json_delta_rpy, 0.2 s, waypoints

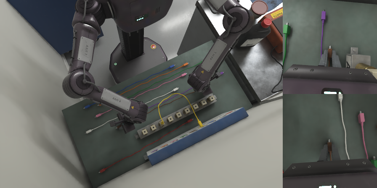R 489 -336 15, 0 -42 -91, -100 1 0, 12. L 498 197 15, 1 42 -91, 100 -2 0, 13. Base. Camera 602 -259 1143, -19 9 -98, 44 90 0

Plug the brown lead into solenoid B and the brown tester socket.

{"right": {"position": {"x": -1.8, "y": -1.3, "z": -3.0}, "rotation": {"roll": 0.0, "pitch": 0.1, "yaw": 0.0}, "grip": 0.00}, "left": {"position": {"x": 0.1, "y": 0.9, "z": -2.6}, "rotation": {"roll": 0.1, "pitch": -0.1, "yaw": 0.0}, "grip": 0.00}}
